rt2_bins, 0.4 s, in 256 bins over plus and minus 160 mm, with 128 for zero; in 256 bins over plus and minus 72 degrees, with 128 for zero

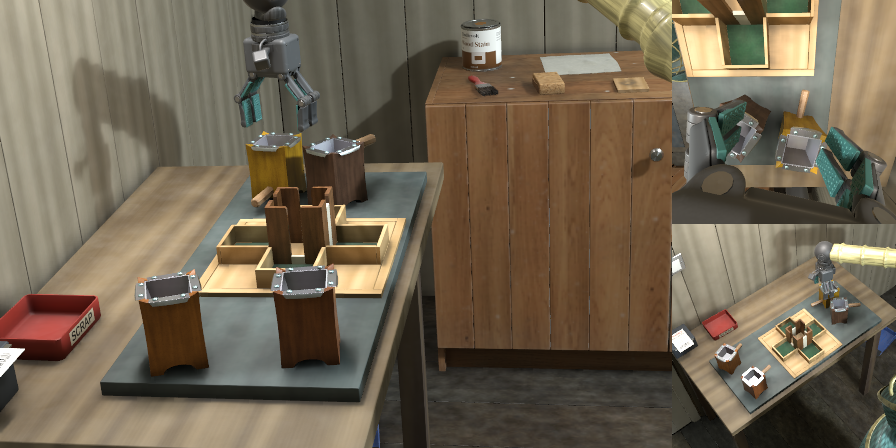R 727 -558 179, 0 1 -100, 83 -55 0, 98. Camera 775 1277 727, -7 -92 -38, -99 10 -8

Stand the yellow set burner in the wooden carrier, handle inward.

0 134 81 114 128 128 138 32
